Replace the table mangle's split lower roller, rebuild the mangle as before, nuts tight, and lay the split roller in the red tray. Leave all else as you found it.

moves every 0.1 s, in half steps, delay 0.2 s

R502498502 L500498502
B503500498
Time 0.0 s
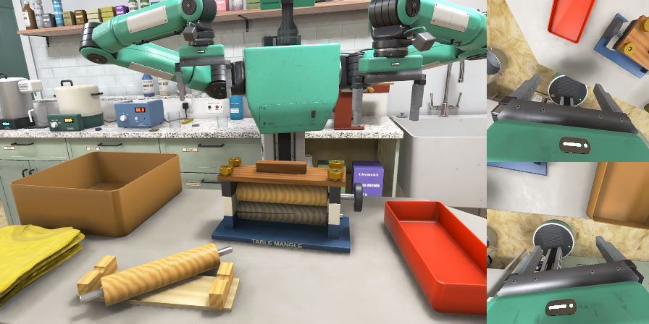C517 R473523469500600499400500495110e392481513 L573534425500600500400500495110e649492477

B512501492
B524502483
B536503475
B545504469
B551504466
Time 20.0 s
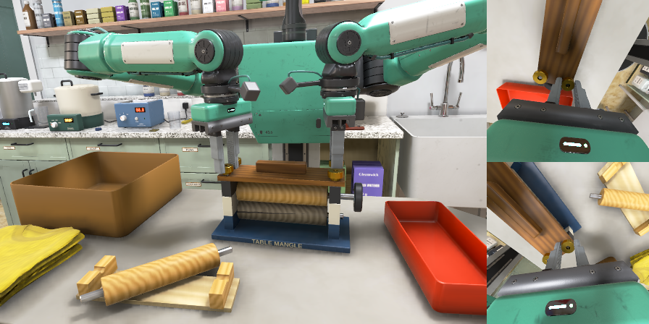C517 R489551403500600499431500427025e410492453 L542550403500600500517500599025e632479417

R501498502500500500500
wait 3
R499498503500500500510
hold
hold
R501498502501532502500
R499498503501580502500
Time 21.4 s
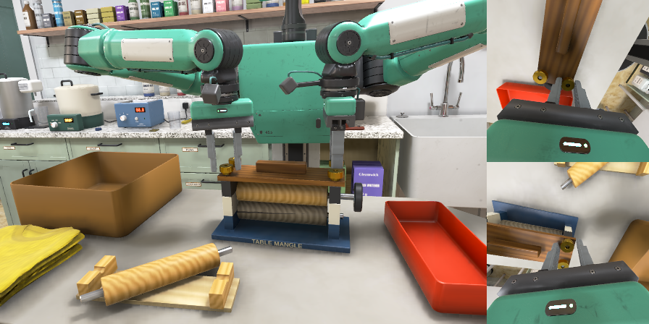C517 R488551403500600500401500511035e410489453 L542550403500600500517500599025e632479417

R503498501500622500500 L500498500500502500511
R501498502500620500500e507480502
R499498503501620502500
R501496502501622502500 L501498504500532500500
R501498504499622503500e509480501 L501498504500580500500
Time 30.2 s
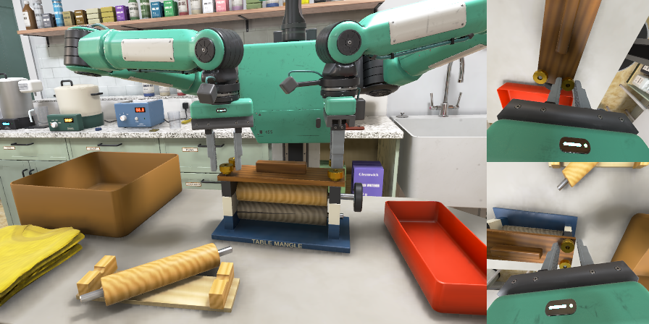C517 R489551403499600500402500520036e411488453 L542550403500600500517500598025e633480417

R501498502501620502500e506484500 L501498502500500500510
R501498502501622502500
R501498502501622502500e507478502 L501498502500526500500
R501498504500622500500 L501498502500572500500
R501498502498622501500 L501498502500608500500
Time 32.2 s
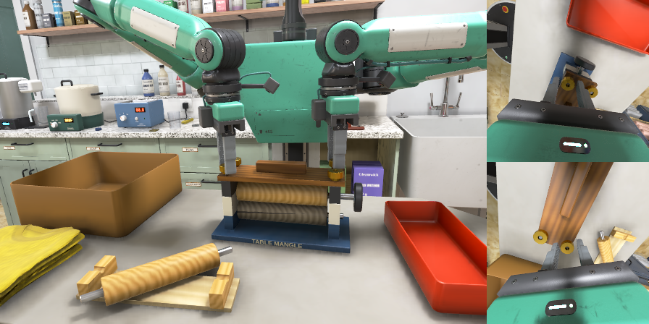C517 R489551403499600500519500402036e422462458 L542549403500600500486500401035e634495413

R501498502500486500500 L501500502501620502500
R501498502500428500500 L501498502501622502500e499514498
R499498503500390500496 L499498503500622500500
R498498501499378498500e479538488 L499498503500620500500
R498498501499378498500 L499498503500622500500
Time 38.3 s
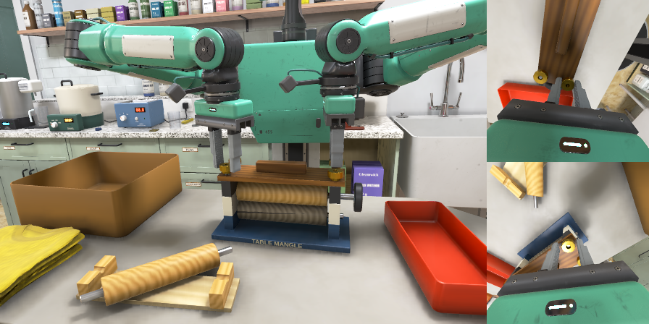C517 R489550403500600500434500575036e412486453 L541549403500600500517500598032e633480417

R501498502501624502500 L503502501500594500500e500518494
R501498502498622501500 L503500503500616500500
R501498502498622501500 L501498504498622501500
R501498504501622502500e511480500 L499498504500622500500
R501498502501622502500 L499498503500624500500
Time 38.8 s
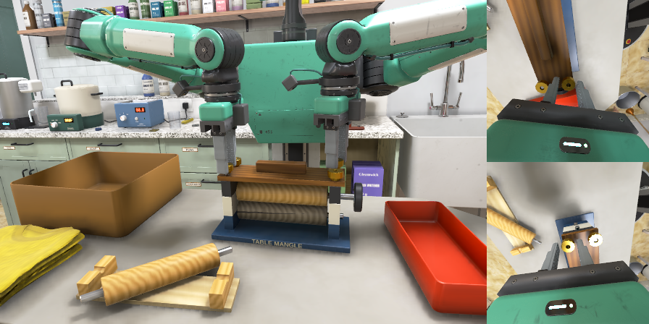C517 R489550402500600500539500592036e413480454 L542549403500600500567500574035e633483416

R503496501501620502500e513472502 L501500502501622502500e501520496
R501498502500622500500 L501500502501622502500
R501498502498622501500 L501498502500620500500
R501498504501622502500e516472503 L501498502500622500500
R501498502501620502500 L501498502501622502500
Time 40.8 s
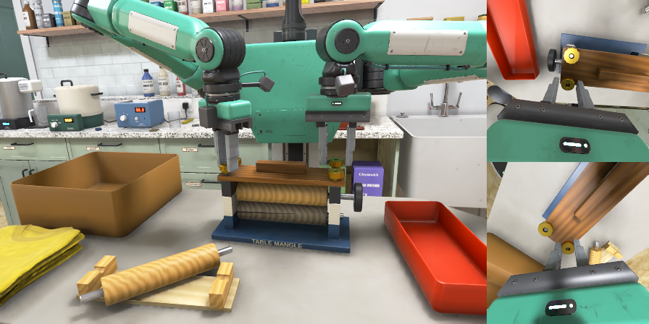C517 R489550403499600501569501427025e419467457 L542549403500600500410500543035e634501412

R501498496497376497500 L503498501500574500500
R502498495497376499500e490530491 L501498502500520500500e497496499
R503496497497378497500 L501498502500456500500
R503496497497378497500 L501498502500406500500
R505496496499378496500e494526494 L501498502499382498496
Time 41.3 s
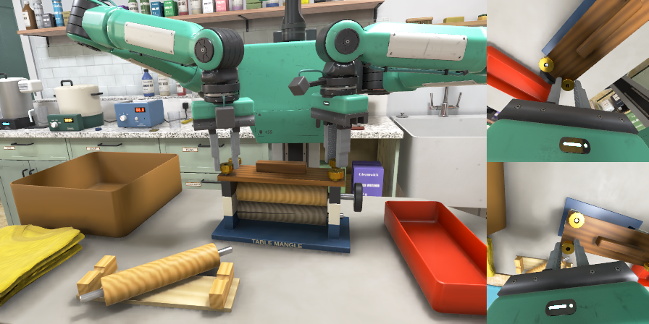C517 R488550403499600501595501530025e415475455 L542549403500600500464500593025e634504412

R506496498499376496500 L501498502500378500500
R506496498499376496500 L501498502500378500500e501484502
R506496500499378496500 L501498502500380500500
R506496500499376496500e497524492 L501498504500376500500
R507498502499376496500 L501498504498378501500
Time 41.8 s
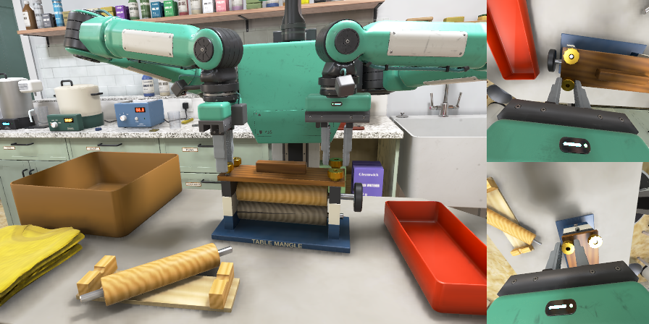C517 R488550403499600500505500600025e412483454 L542549403500600500401500511025e634500412

R507498502499376498500e498520494 L501498502498378501500
R505498502501376497500 L501498502500380500500
R506496504501378497500 L501498502500380500500e496484501
R504496505501376497500 L501498502500378500500
R504496505499376498500e502520493 L499498503500378500500
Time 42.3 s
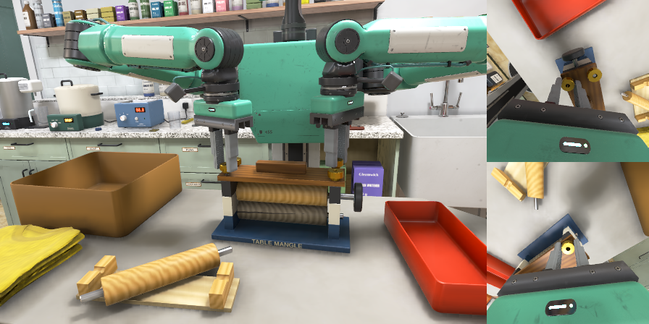C517 R488550402499600500413500549025e411488453 L542549403500600500446500416025e634496413

R502498506501376497500 L499498503500378500500
R501498504502378499500e501516496 L501498502497380499500e496484501
R499498504500386500500 L501498502497378499500
R499494504500426500500 L499498503500378500500e497480503
R499490504500470500500 L499498503500386500500
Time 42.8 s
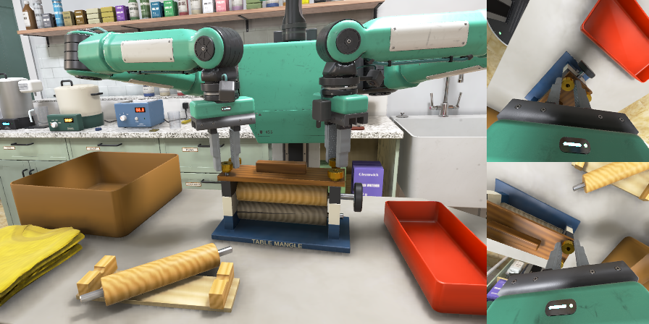C517 R489550402500600500417500445025e410492452 L542549403500600500551500414025e634492414

L501498502500426500500
hold
hold
R497496503
L499498503499492498500
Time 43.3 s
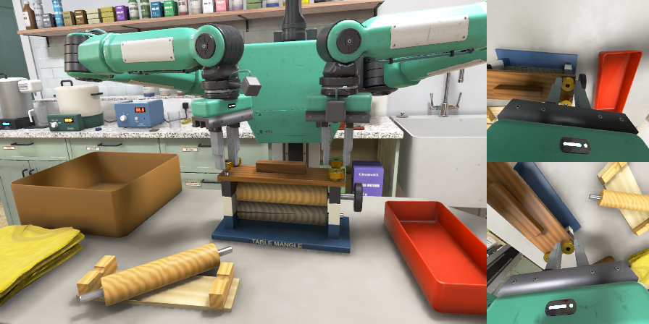C517 R489549402500600499431500427025e410493452 L542549403499600500593501463025e634489414

L499498503499450498500
L499496503500406500500
L501496502500386500500e498480505
L501498502499378498500
L500498500499378498500
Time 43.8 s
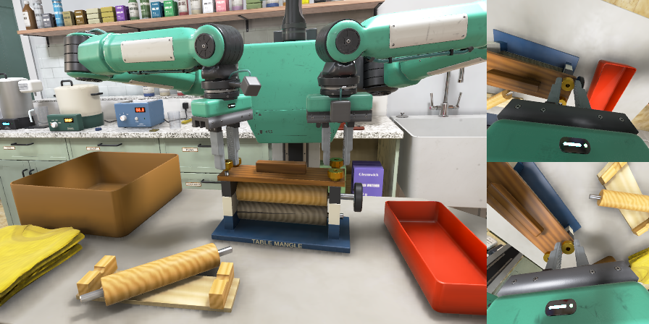C517 R489549402500600499431500427025e410493452 L542549403500600500600500496025e634488415

L500498500499380498500
L501496502499378498500e496476506
L501496502497386499500
L501492502498426501500
L501490502500472500500
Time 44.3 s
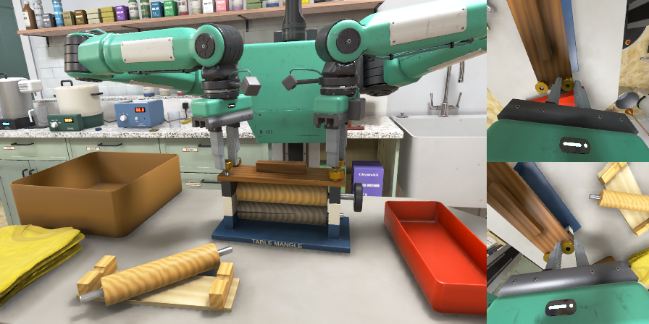C517 R489549402500600499431500427025e410493452 L542549403500600501549500587025e633482416

hold
hold
L501496502
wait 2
R497502503
R497506503501500502511
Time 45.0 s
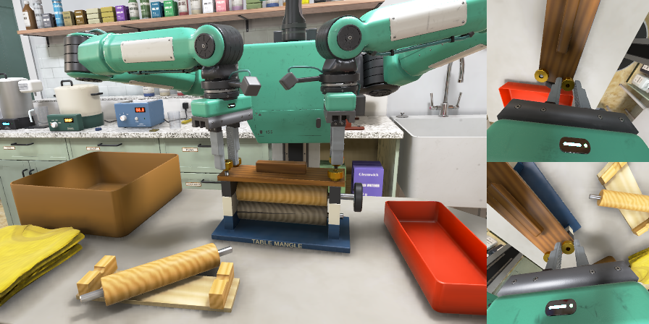C517 R489549402500600499431500427025e410493452 L542548403500600500518500598025e633480417

hold
hold
hold
R501498502500508500500
R503498501500550500500e504492499
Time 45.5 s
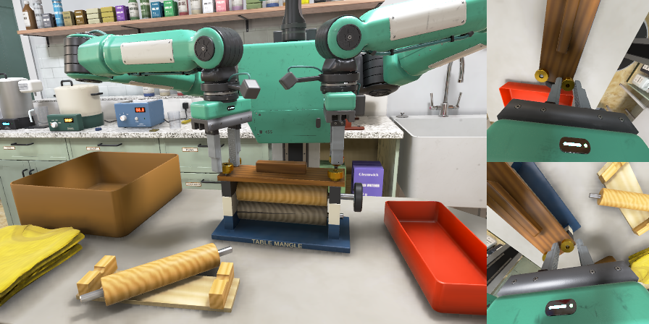C517 R489550403500600500431500427036e410493452 L542548403500600500518500598025e633479417

R501498502500594500500
R501498504501616502500
R501500504501620502500e506484500
R501498502501622502500
R501496502498620501500
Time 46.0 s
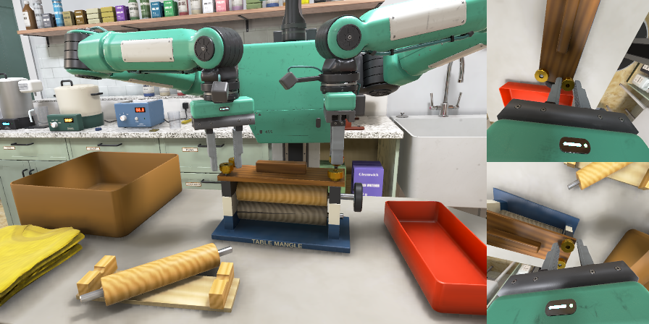C517 R489550403500600500400500497036e411490453 L542548403500600500518500598025e633479417

R501498502500622500500e504486501
R501498502500622500500
R503498501501620502500e508480499
R501500504501620502500
R501498502501622502500
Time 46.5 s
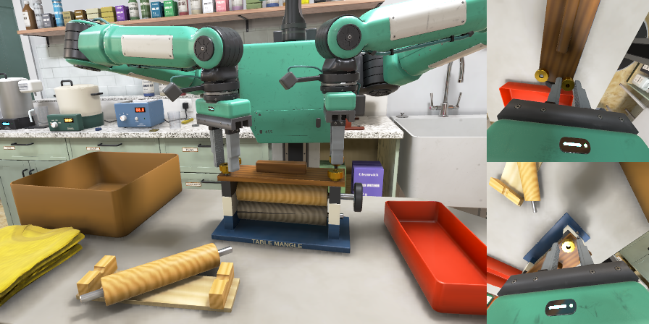C517 R489550402500600500443500582036e411486453 L542548403500600500518500598025e633479417

R501498502500622500500e506478504
R501498502498622501500
R501498502499620503500
R501498504501622502500
R503498501501624502500e511474502
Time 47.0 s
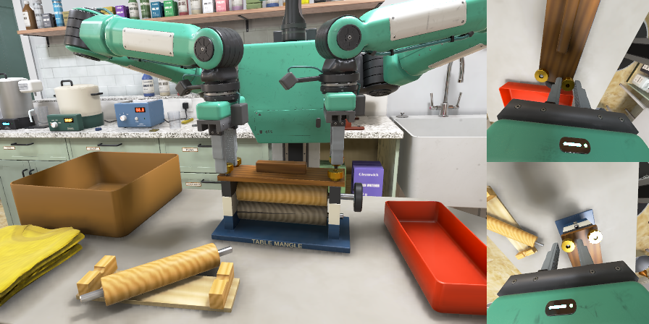C517 R489550402500600499557501582036e413479455 L542548403500600500518500598025e633479417

R503498501501620502500
R501498502501620502500
R501498502498620501500e512474504
R501498504498622501500
R501498504501622502500
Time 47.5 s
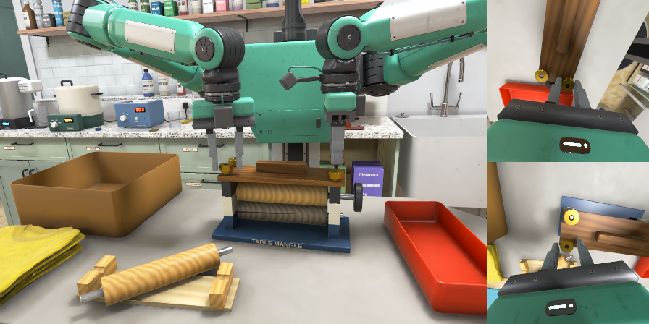C517 R489550402500600500599500485036e416472456 L542548403500600500518500598025e633479417

R501498502501622502500e520470501
R501498502501620502500
R501498502500622500500
R501500504500620500500e525468506
R501498502501612502486
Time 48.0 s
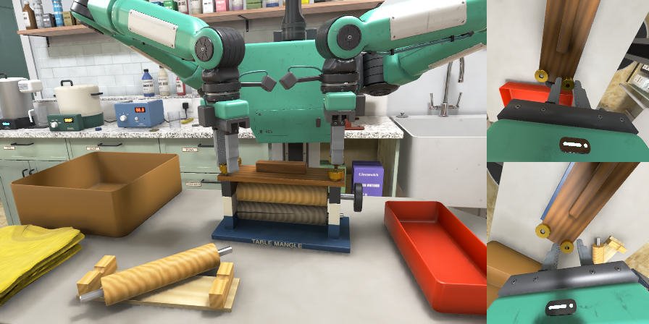C517 R489550403500600500541500409036e419466457 L542548403500600500518500598025e633479417

R503496501501572502500
R503496501500528500500
R501498502
R501498502500492500500
R501498502500450500496
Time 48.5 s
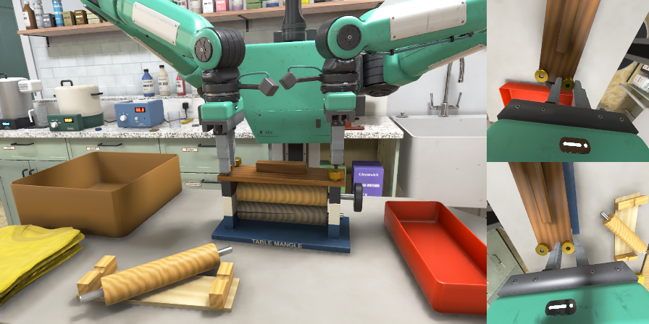C517 R489550402500600500477500403025e424459459 L542548403500600500518500598025e633480417

R501498502499406498500
R501496502499382498505
R498498501499378498500e481536490
R497498499499376498500
R499498498499376498500
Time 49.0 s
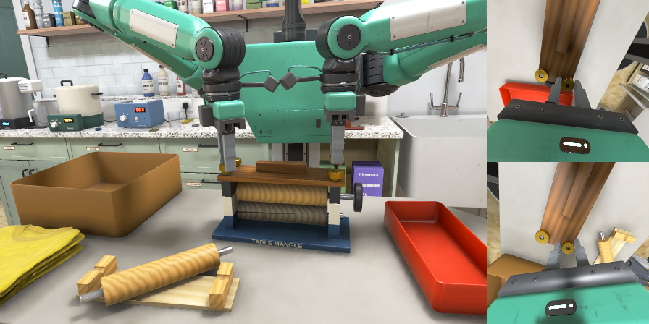C517 R489550403500600500542500409026e420464457 L542547403500600500518500598025e633480417

R502498499499376498500e488532490
R502498499497376499500
R503498501497378499500
R503498501499378498500
R503498501499376498500e493528492
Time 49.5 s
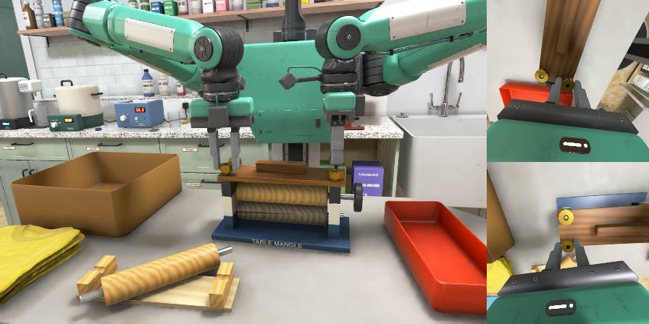C517 R488550403499600500600501496026e416472456 L542548403500600500518500598025e633479417

R503498501499376498500
R501498504499376498500
R501498504501378497500e493530492
R499498503501378497500
R501498502499378498500e496520495
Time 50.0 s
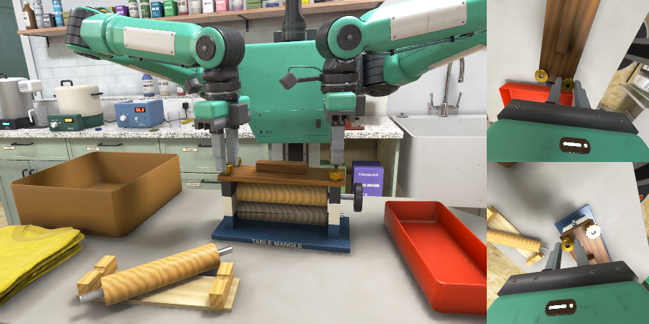C517 R489550402499600499547501588026e413480454 L542548403500600500518500598025e633480417

R498500501499378498500
R500500500500376500500
R500498500500378500500e498518494
R500498500500378500500
R502498499499378498500
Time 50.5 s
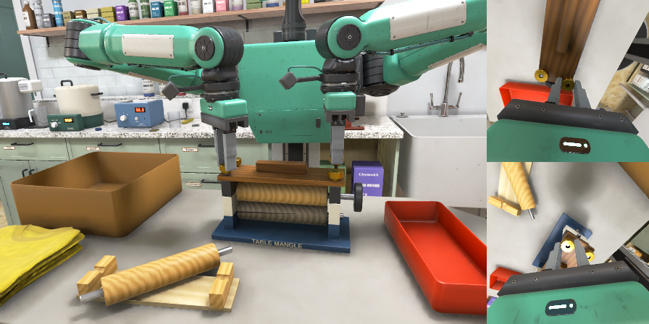C517 R489550403500600500442500581026e411486453 L542548403500600500518500598025e633480417

R503498501499378498500e500520494
R501498502500376500500
R501498504500376500500
R501498502499376498500e499518496
R501498502499386498500
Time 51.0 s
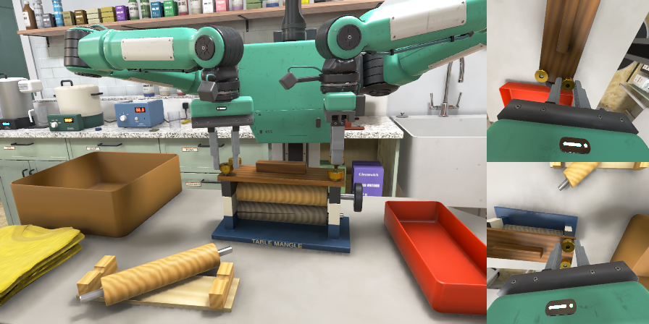C517 R489550402499600500401499485026e411490453 L542548403500600500518500598025e633479417

R501494502500426500500
R499490503500470500500
hold
hold
R501494502
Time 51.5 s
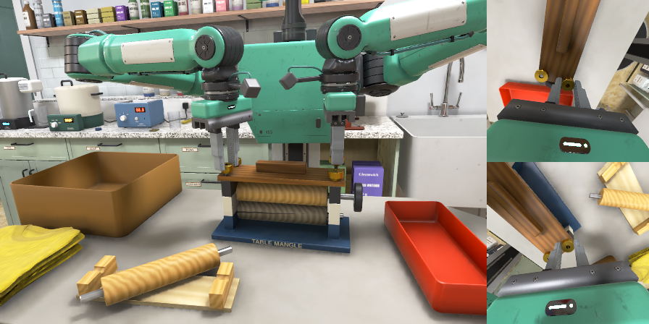C517 R489549403500600500431500427025e410493452 L542548403500600500518500598025e633480417

R501504502500500500511
hold
hold
hold
R501498502500510500500
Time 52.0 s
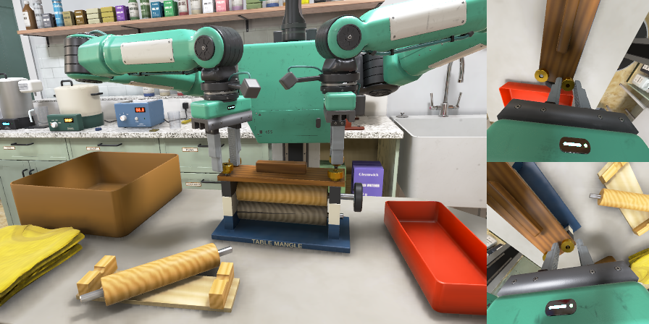C517 R489550402500600500432500427036e410494452 L542548403500600500518500598025e633479417

R501498502500550500500
R501498502501594502500e504484501
R501498504501618502500
R501498504499622503500
R501500502501622502500e504484501
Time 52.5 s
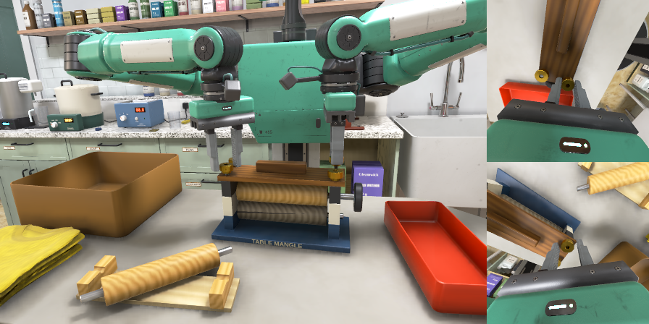C517 R489550402500600500403500475036e411491452 L542548403500600500518500598025e633480417

R501498502500620500500
R503498501500622500500
R501498504501622502500
R501498502501622502500e507478502
R501498502499622503500
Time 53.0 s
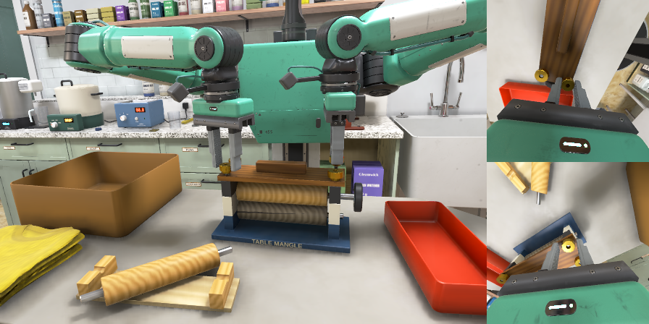C517 R489550403500600500434500575036e411487453 L542548403500600500518500598025e633479417

R501498502499622503500
R501498504500622500500
R501498502500624500500e508476504
R501498502501624502500
R503498501499622503500
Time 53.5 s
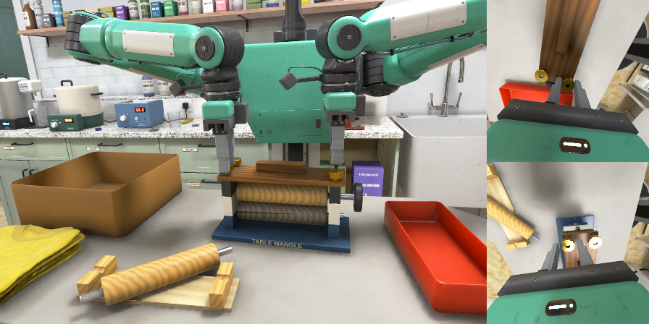C517 R489550403500600500528500596036e412483454 L542548403500600500518500598025e633479417

R501498502499620503500
R501498502500620500500e510476503
R501498502500620500500
R501498504501622502500
R501498504501620502500
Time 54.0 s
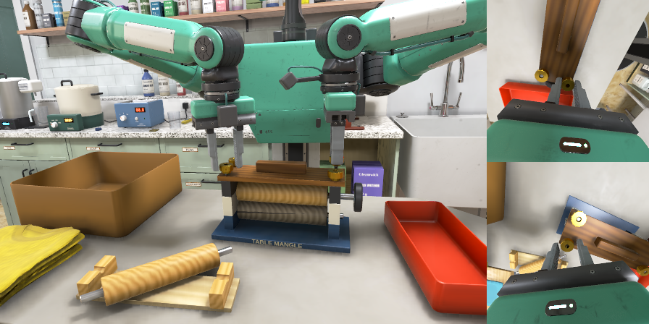C517 R489550402500600500598500518036e415476455 L542548403500600500518500598025e633479417

R501498502501622502500e518470504
R501498502501622502500
R503498501499622503500
R503498501499620503500
R501498504501622502500e525466504
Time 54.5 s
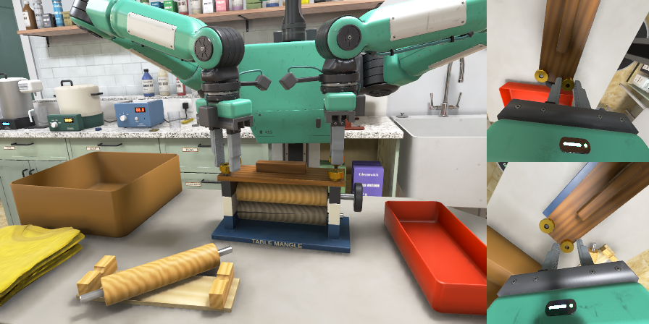C517 R489550402500600500560500420036e418468457 L542548403500600500518500598025e633480417

R501498502500614500486
R501498502500572500500
R501500504500528500500
hold
R501498502500490500500
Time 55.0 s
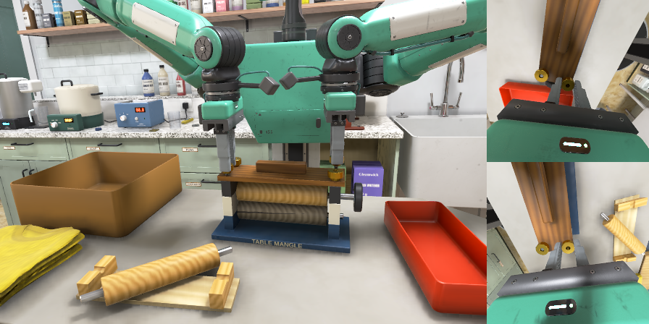C517 R489550403500600500477500403025e423460459 L542548403500600500518500598025e633480417

R499498503500450500496
R499498503500406500500
R499498503499382498500e481538488
R500498500499380498500
R500498500499380498500
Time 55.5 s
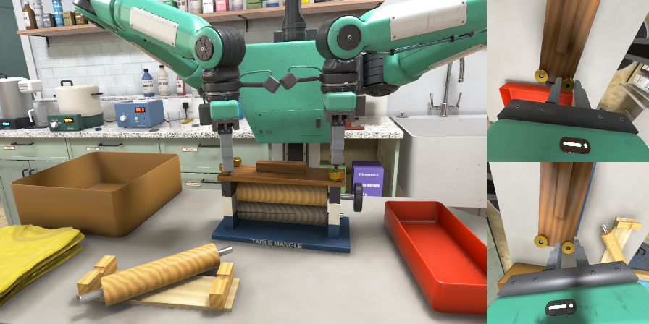C517 R489550403500600500522500403025e421463458 L542548403500600500518500598025e633480417

R499498498497378499500e486534490
R499498498497380499500
R501498497497380499500
R501498497499380496500e489528493
R501498497499378496500
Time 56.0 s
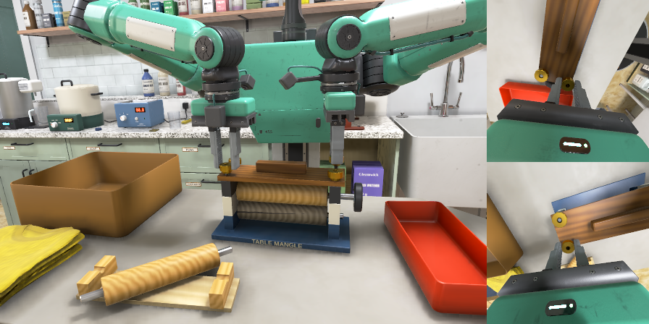C517 R489550403499600500597501475025e416472456 L542547403500600500518500598025e633479417

R503498497497380497500
R503498497497380497500e494526494
R506496498499380498500
R506496498499378498500
R506498498499376496500e494526494
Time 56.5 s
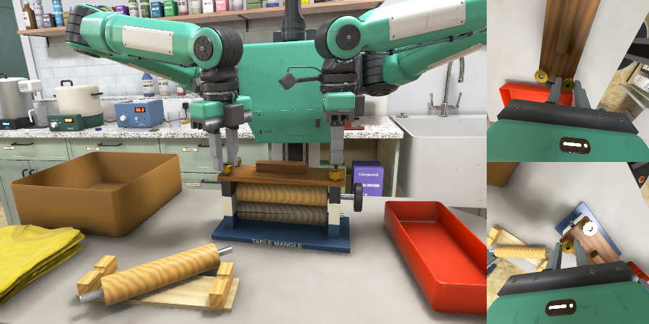C517 R488550403499600500566500575025e413479455 L541548403500600500518500598025e633479417

R506498500499376496500
R506496500499378496500
R507496502499378496500e496522495
R505498502499378498500
R505498502499380498500
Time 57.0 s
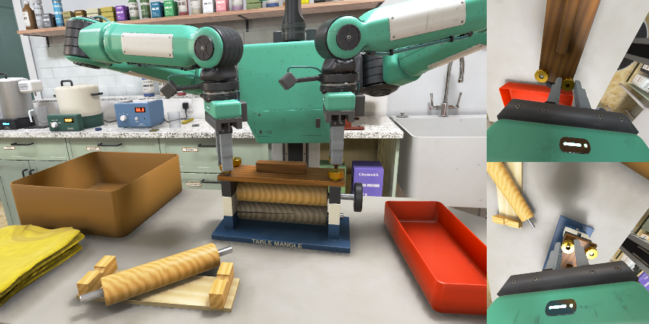C517 R488550402499600500461500592025e412485453 L541548403500600500518500598025e633480417

R505498502501378497500e498520494
R504498505501378497500
R504498505500376500500
R501498504500378500500e502518493
R501498504502378499500
